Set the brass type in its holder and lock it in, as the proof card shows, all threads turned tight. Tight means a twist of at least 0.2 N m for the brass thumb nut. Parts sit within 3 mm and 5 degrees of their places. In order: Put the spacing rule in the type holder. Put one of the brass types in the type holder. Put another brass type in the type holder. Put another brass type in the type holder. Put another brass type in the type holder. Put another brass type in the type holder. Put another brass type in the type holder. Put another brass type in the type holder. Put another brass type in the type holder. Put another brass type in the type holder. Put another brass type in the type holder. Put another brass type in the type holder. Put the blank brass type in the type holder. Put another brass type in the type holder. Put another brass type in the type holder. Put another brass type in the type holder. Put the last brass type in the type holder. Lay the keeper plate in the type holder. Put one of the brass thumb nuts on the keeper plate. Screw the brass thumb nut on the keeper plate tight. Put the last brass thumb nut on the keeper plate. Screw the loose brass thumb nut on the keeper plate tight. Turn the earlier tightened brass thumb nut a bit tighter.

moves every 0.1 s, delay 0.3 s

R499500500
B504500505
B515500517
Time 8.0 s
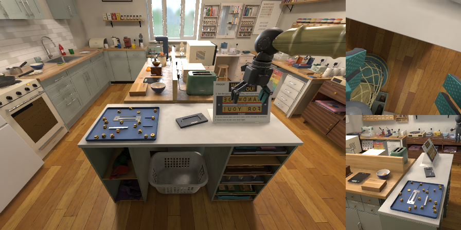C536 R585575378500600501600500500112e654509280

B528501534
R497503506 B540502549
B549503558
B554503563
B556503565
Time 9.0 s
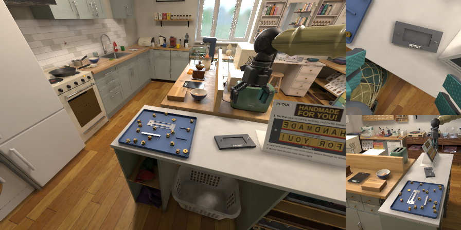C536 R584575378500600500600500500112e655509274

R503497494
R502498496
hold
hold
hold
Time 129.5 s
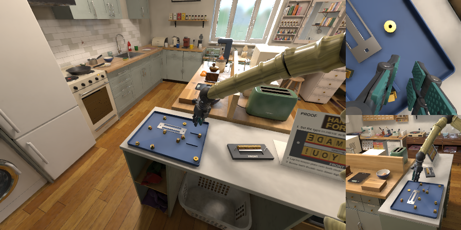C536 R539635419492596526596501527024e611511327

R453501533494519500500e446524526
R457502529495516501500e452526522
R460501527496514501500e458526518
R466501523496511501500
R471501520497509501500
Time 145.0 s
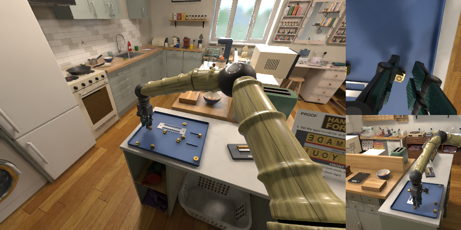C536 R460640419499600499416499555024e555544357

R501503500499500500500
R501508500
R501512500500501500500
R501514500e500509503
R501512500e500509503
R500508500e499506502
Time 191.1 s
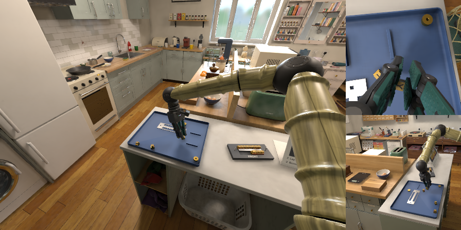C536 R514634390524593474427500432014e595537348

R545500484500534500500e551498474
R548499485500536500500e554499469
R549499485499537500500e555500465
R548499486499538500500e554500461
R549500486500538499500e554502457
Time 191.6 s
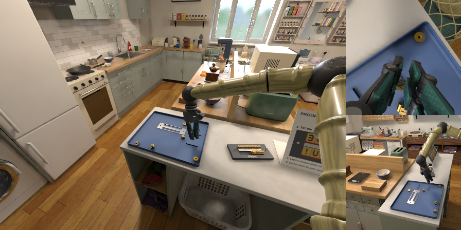C536 R533633384508594466403500476014e615535339

R549499487500537499500e552504454
R549499488500537500500e550505450
R549499489500537500500e547508448
R548499489499536499500e543511448
R547499490499535499500
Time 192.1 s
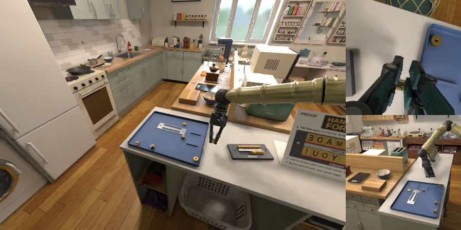C536 R560633376484593468411500545014e645536317

R543499492500532499500
R539499493500529499500
R533499494500524499500
R529500495500521499500
R524500496500517499500e515516472
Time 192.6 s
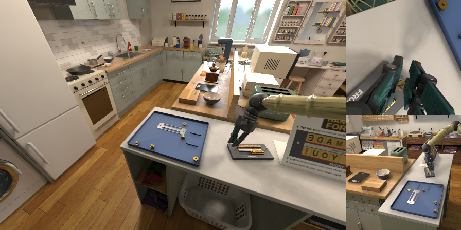C536 R585633371467593485456500590014e667542288

R521500497500515500500
R517501498500512500500
R513504498500510499500
R509508498500507499500
R507512498500505500500
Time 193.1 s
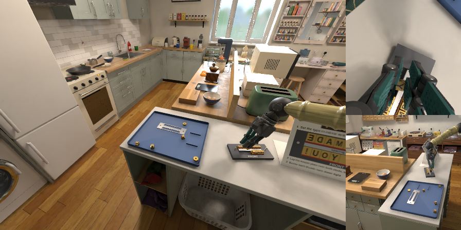C536 R600633369464593497490500600014e677551270

R505511498500504500500
R503507499
hold
hold
hold
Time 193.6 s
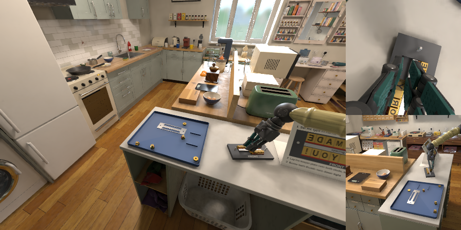C536 R604638368464593501502500600014e680555265

hold
R499500500
R498501501500501499500
R498502501
R499503500
R500504500
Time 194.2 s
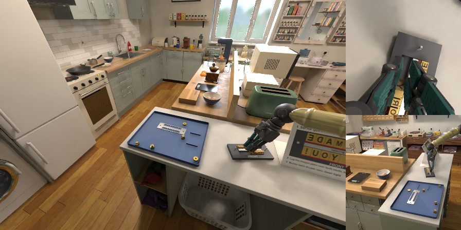C536 R604639368464593501502500600014e680555265

R500504500
R500504501
R501503502
R501503502
R500502501
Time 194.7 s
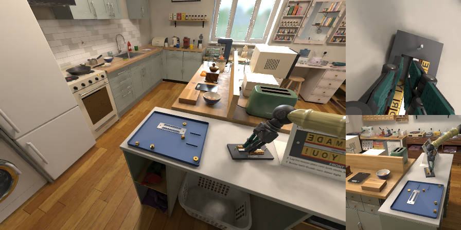C536 R604641368465594501502500600014e679555266

R500502501
R501502500
R501504500501500499500
R501504500
R500504500
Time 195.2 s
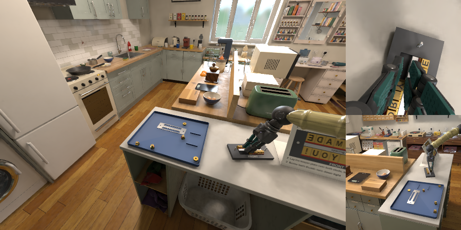C536 R605642369465594501502500600014e679555267

R500504500500500500500
hold
hold
R500501500500500500510
hold
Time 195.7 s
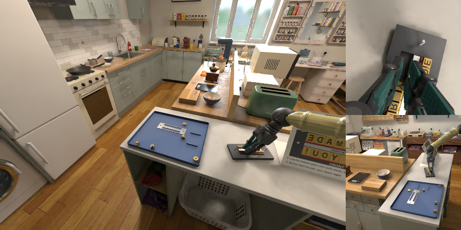C536 R605644369465594501502499600014e679555267

hold
hold
hold
R499497499
R499494500499500500500
R499487500
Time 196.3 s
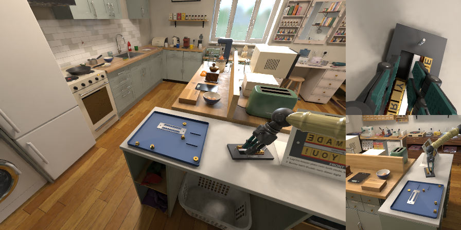C536 R606645369465594501502499600024e679555267

R498481500
R494479500500498499500e500497499
R488482500500495499500e497493506
R476489501500491500500
R462495502500486501500
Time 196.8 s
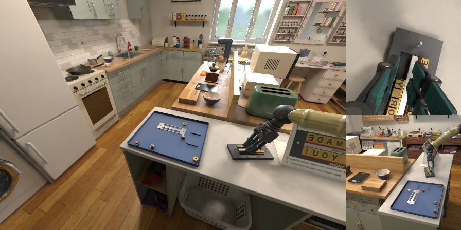C536 R605640369465594501502500600024e679554266

R449498502500481500500
R441499502500478500500
R437499502500476501500e467478553
R436500503500476501500e464484554
R436500503500476501500e460487555
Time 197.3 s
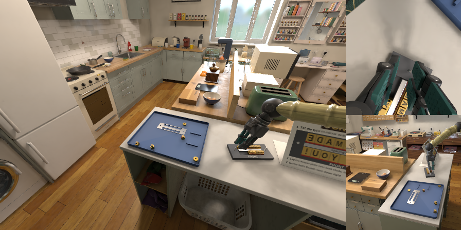C536 R590635370466594494482500598024e673546278

R435500503500475501500e456490555
R436500503500475501500e454492552
R436500503500475501500e451494550
R436499504500475501500e448497548
R436500504500476501500e446500545
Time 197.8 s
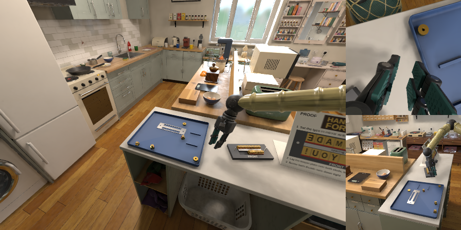C536 R555635371473594479440501580024e652536308

R437500505500476501500e444502542
R438500505500475501500e442503539
R440500504500476501500e442505534
R442500504500478501500e443507530
R448500504500480501500
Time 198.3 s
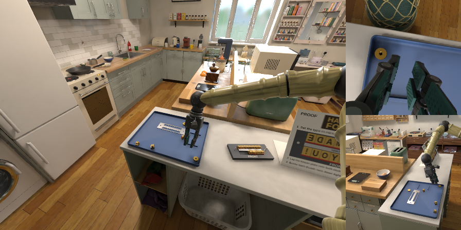C536 R521635374485593468410501544024e623534334

R455500504500482501500
R461500503500484501500
R466500503501487500500
R471500503501489500500
R476500502500491500500e476507507
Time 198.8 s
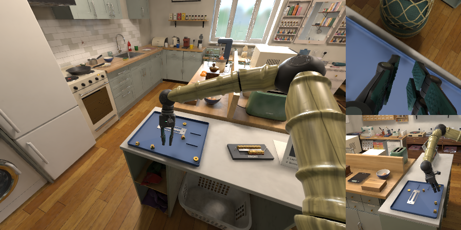C536 R492635376499593464400500505024e593537349

R481501502500492501500
R485503502500494501500
R488507501500496500500
R490510500500496500500
R494509500
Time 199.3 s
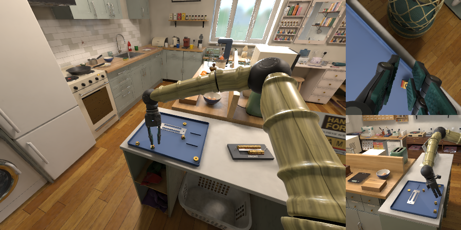C536 R477635378506593464401500484024e577540354

R497506500501499500500
hold
hold
hold
hold
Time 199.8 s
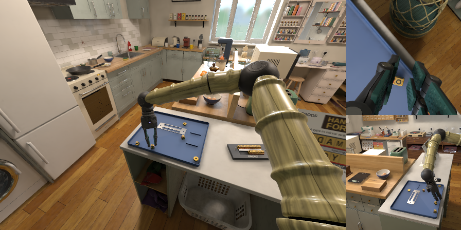C536 R473639378508593465402500478024e571542355

R500501500
R500503500500501500500
R501507500
R501511500500501500500
R500513499
R500512499
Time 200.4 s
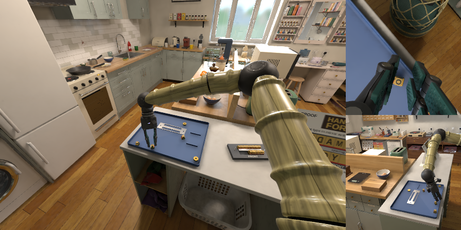C536 R473639378508593465402500479024e571542356

R500508500
R500504500
hold
R500500499500500500485
hold
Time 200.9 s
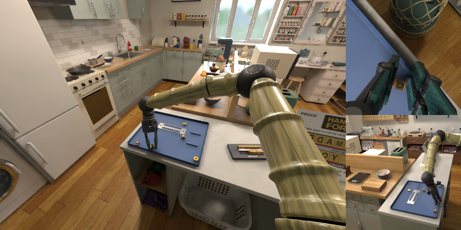C536 R473645378508593465402500479024e571545356

R500500500
hold
hold
R500500500500500500495
hold
hold
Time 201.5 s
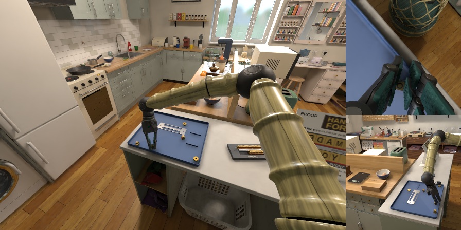C536 R473645378507593465402500479014e571545356

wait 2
R500498500
R500494500
R499486500e503497499
R499479500
R501475500500501500500
R504476499500502500500
R511483498500505500500
R522491497500509500500
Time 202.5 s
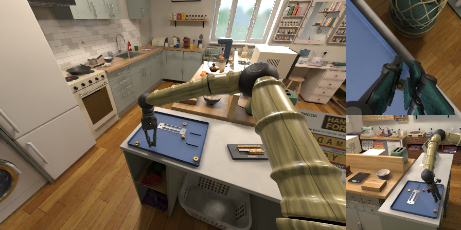C536 R473639378507593465402500480014e572543356

R536496496499514500500
R548498495499519500500e553494485
R556499494500523500500e563494479
R561499494500525500500e566493474
R562498494500526500500e566493469
